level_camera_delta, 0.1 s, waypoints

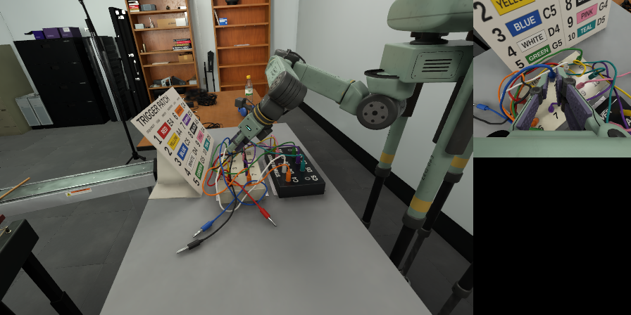R -27 307 622, -57 74 37, 55 0 84, 13. Base. Camera 447, -3 49 87, 100 6 0

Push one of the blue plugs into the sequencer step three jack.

R502519499500500500487 B499500500
